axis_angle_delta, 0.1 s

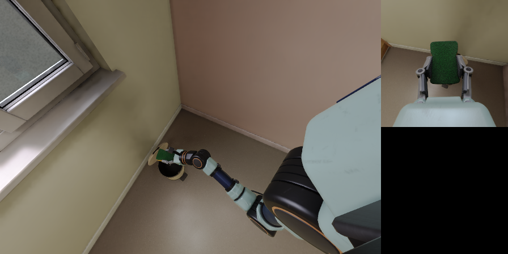R 268 -260 899, 71 -40 -58, -49 -87 0, 50. Base. Camera 183 -60 1620, -12 -42 -90, -96 27 0

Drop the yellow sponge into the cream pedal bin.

position: 0.0 0.0 -2.0; gripper: 4.9
base: 0.0 0.0 0.0
